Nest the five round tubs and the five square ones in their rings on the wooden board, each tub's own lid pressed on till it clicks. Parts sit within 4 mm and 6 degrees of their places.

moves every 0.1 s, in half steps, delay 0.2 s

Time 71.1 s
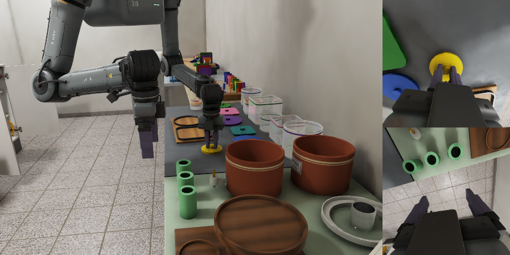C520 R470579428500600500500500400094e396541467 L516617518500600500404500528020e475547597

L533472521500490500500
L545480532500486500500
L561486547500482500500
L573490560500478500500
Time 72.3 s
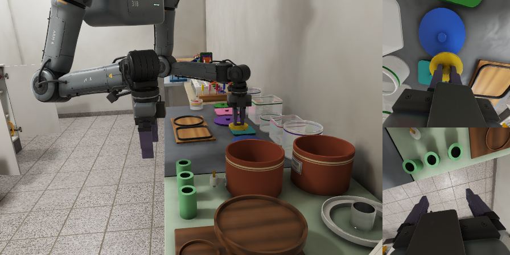C520 R470579428500600500500500400094e396541467 L550607555499600500401499485020e468547591

L525492602500474500500
L518492603502474501500
L509492604502474501500
L504490607503476499500
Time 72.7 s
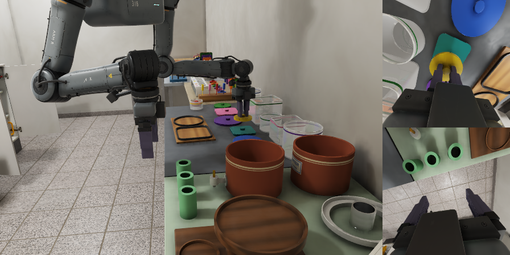C520 R470579428500600500500500400094e396541467 L557604581500600499407500464020e468547587

L497490604501476498500
L489492603500474500500
L479492601502474501500
L472490601502476501500
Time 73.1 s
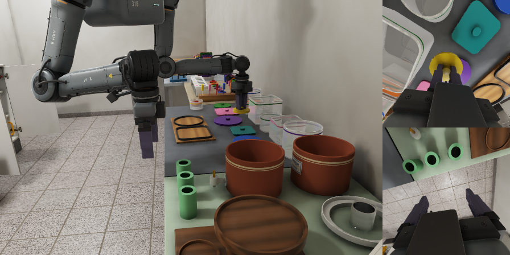C520 R470579428500600500500500400094e396541467 L557603601500600499414500448020e469547584

L464492600500476500500
L459492596500474500500
L450492592502474501500
L444490590502474501500
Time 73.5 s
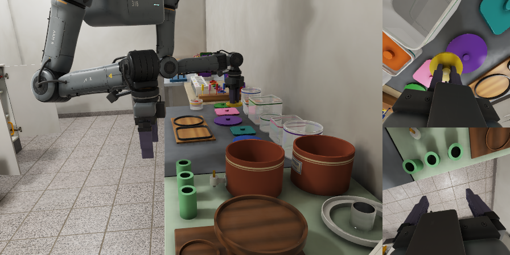C520 R470579428500600500500500400094e396541467 L550601624500600499426500433020e471547581

L437490585502474501500
L431492579502476501500
L425492572500476500500
L423492567500474500500
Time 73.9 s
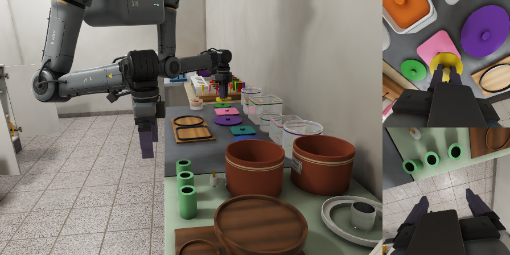C520 R470579428500600500500500400094e396541467 L537599643500600500441500419020e473547580

L424492559501476503500
L428496549501480503500
L434506539500482500500
L444516530500482500500
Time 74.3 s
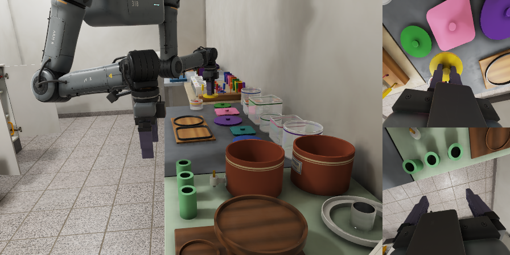C520 R470579428500600500500500400094e396541467 L518597659500600500458500409020e475547579

L458516520502488501500
L472512513502494501500
L487506506
L497502501
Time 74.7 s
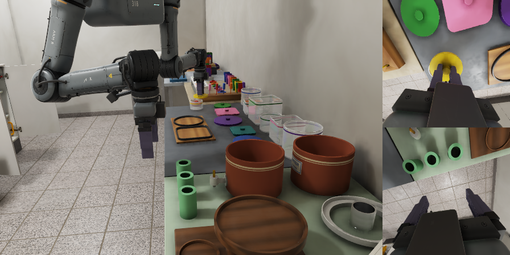C520 R470579428500600500500500400094e396541467 L509600663500600500467500406020e475547579

hold
hold
L495504509
L487508517
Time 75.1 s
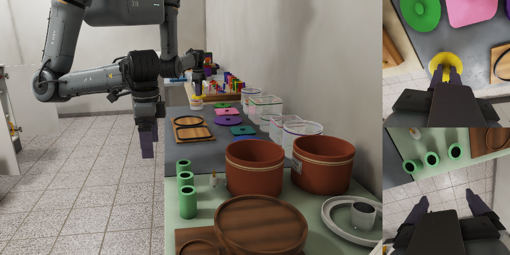C520 R470579428500600500500500400094e396541467 L508601664500600500467500405020e475547579

L483514523
L483518523
L488522515
L496522505
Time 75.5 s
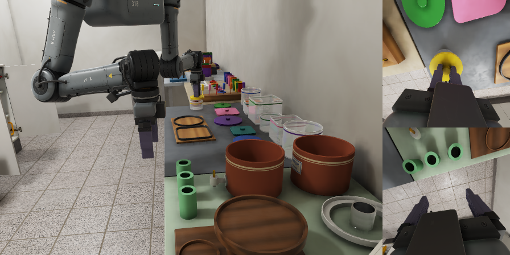C520 R470579428500600500500500400094e396541467 L504604668500600500467500406020e476547582

L500524500
L500526500
L498524499
L497528497
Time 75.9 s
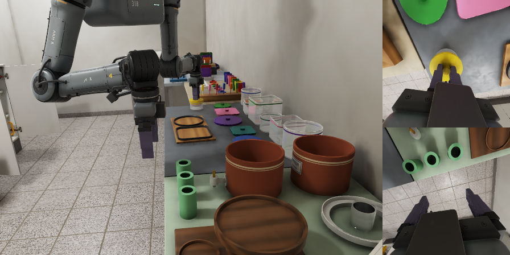C520 R470579428500600500500500400094e396541467 L504608669500600500467500406020e476547583

L498532495
L498532495
hold
hold
L500520496
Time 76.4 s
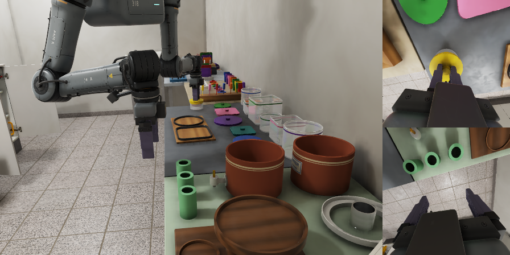C520 R470579428500600501499501400094e396541467 L504609669500600500467500406021e475547583

L499508497
L501494498
L503478499
L509464499500502500500
L519460494500504500500
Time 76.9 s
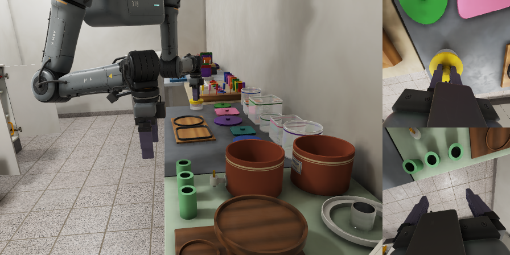C520 R470579428500600500500500400094e395542467 L504607669500600500467500406021e476547583

L537462486500510500500
L554468478498514499500
L572468468498518499500
L585464462500522500500
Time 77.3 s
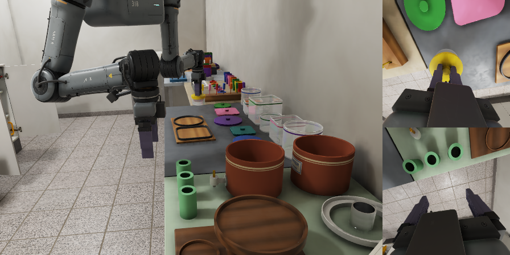C520 R470579428500600500500500400094e396541467 L510599666500600500462500407021e477547582

L588464454500524500500
L585464451500524500500
L583464446500524500500e508500507
L580464443498524499500e512500507
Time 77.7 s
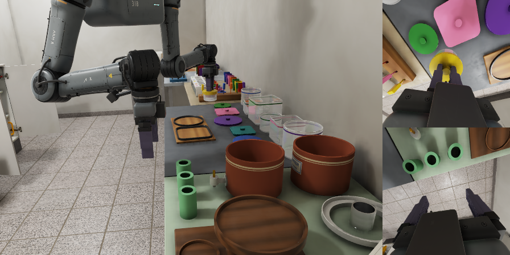C520 R470579428500600500500500400094e396541467 L531590656500600500445500416021e479547583

L579464440498524499500e520500503
L578462436500524500500
L575464432500524500500
L569466430498524499500
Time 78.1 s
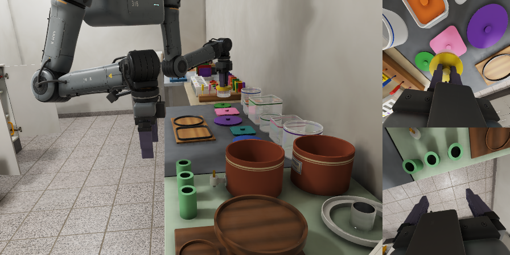C520 R470579428500600500500500400094e396541467 L549582642500600500430500428021e482547585

L567474425498524499500
L567482421500526500500
L564492417500526500500
L561498414498526499500
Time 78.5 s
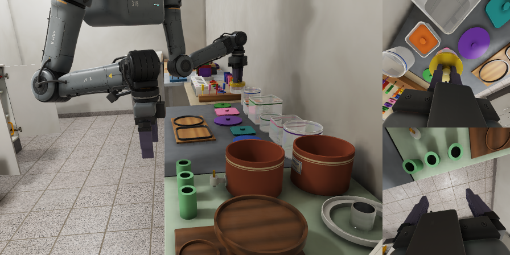C520 R470579428500600500500500400094e396541467 L564576626499600501418500443021e488547585

L555500412498526499500
L552500409498526499500
L549500405499524497500
L545500404501524498500
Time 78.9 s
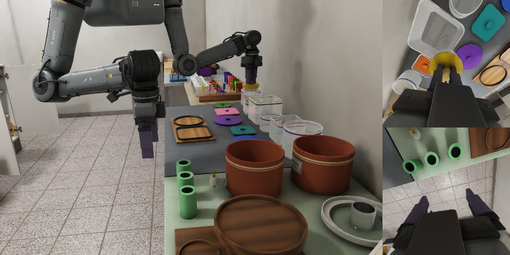C520 R470579428500600500500500400094e396541467 L577576606499600500408499461021e494546583

L539500404500526500500
L535500404498526499500
L527504412498524499500
L518512424500520500500
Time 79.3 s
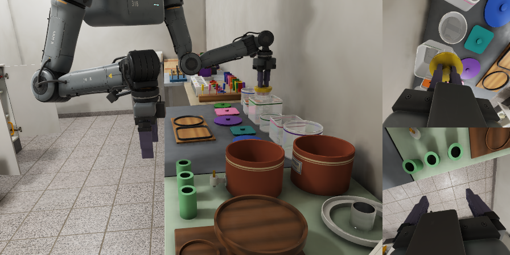C520 R470579428500600500500500400094e396541467 L585576587500600501403500477021e499544580

L512532447500514500500
L508550469
L504546484498502499500
L501530492498502499500
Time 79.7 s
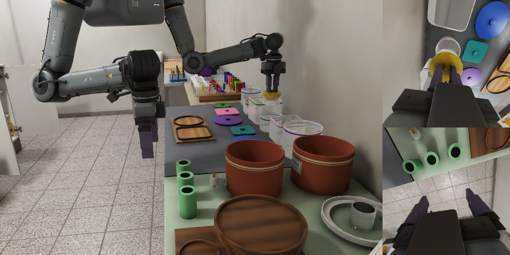C520 R470579428500600500500500400094e396541467 L589581572500600501401500490021e501543580

L501514498
L500504500
hold
hold
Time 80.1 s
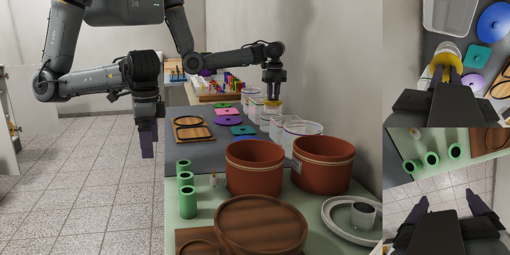C520 R470579428500600500500500400094e396541467 L589587571500600500400500491021e501544581

L497508501
L496520500
L496532500
L497542501
L500556500
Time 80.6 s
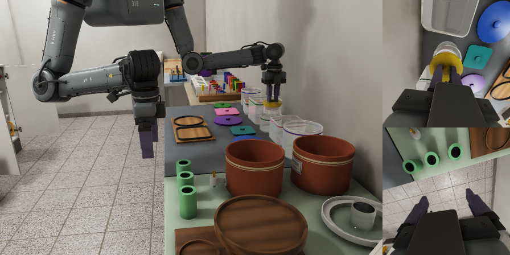C520 R470579428500600500500500400094e396541467 L588591571500600500400500491021e500544582

L500562500
L500550500
L500534500
L500524500
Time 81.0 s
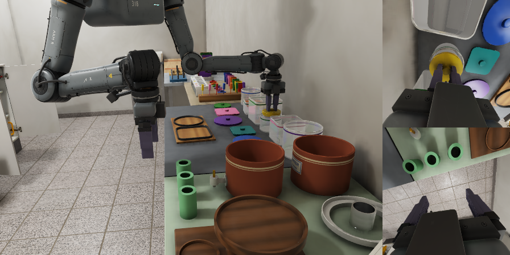C520 R470579428500600500500500400094e396541467 L588602571500600500400500491021e500544586

L500518500
hold
L500502500500500500510
L500500500500500500506
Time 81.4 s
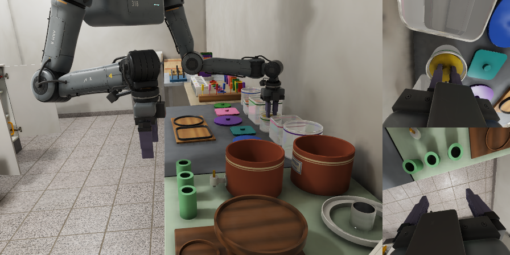C520 R470579428500600500500500400094e396541467 L588607571500600500400500491021e501544587

hold
hold
hold
hold
hold
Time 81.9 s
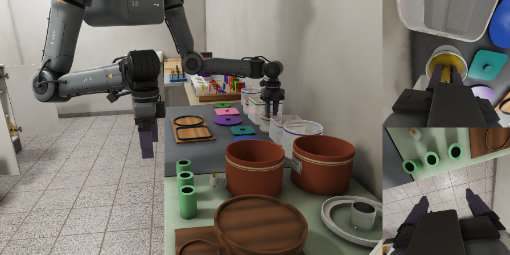C520 R470579428500600500500500400094e396541467 L588607571500600500400500491027e501544587

hold
L500488500
L500474500
L496458499
L488448498500498500511
L473458498500496500500
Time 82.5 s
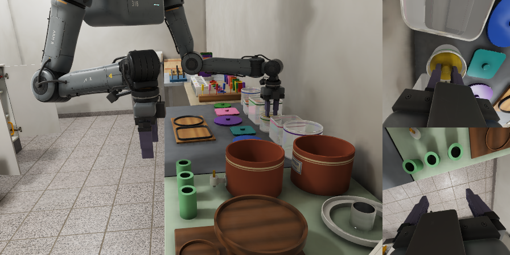C520 R470579428500600500500500400094e396541467 L588602571500600500400500491027e500544586

L459478495502494501500
L441498492501492503500
L428512492499492502500
L416522491500490500500
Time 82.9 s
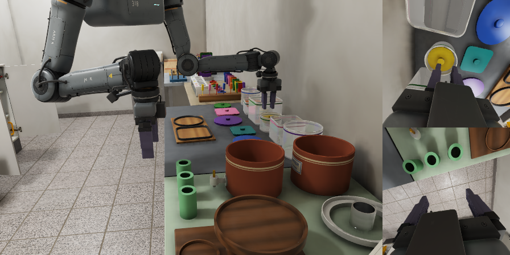C520 R470579428500600500500500400094e396541467 L579596570500600500401500486038e491546584

L410528489500488500500
L421534489500490500500
L441538492500492500500
L465534497
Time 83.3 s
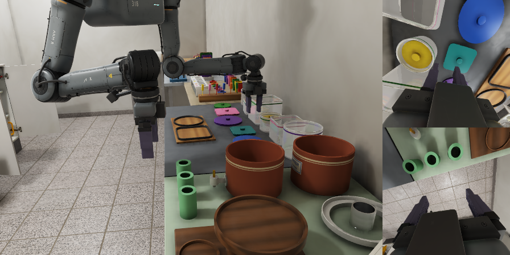C520 R470579428500600500500500400094e396541467 L562601568500600500402500479038e473547587

L482526497
L494514498
L498506499
hold
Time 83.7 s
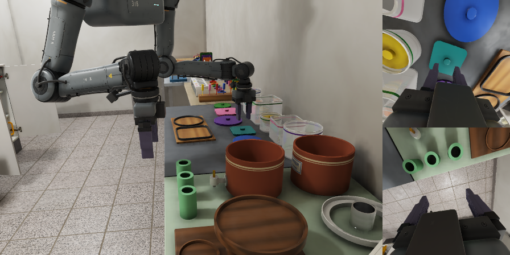C520 R470579428500600500500500400094e396541467 L555608567500600500403500477038e469547591

hold
L500510500
L502524501
L502538501
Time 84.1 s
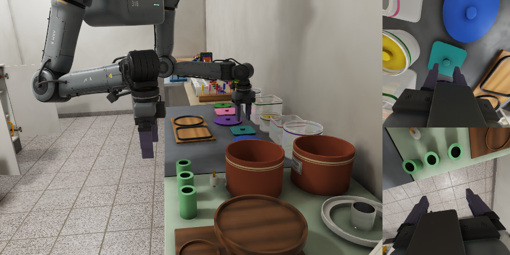C520 R470579428500600500500500400094e396541467 L555609567500600500403500477038e469547591

L500546500
L500538500
L500524500
L500512500
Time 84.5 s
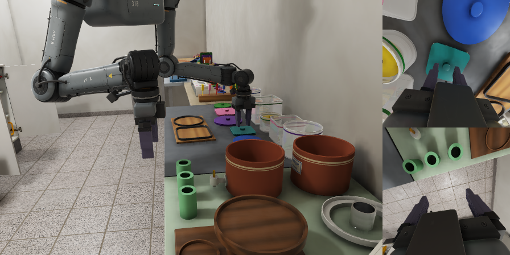C520 R470579428500600500500500400094e396541467 L555618567500600500403500477038e471547594

hold
hold
L500500500500498500478
hold
